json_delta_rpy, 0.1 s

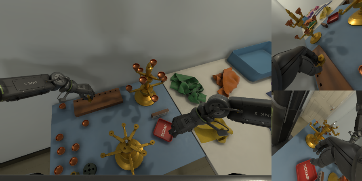R 293 -181 182, 0 0 -100, -26 97 0, 20, tips 13 23 105, 20 56 105, 5 56 106, -8 34 55, -18 33 50. L 508 263 118, 1 1 -100, -34 94 1, 7, tips 13 -28 104, 20 -48 106, 6 -47 105, -8 -36 47, -18 -35 43. Base. Head 0 54. Camera 126 0 730, 58 0 -81, 0 -100 0

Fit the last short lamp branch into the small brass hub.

{"right": {"grip": 0.26}, "left": {"position": {"x": -0.3, "y": 0.0, "z": 0.3}, "rotation": {"roll": -0.2, "pitch": 0.3, "yaw": 0.2}, "grip": 0.00}}
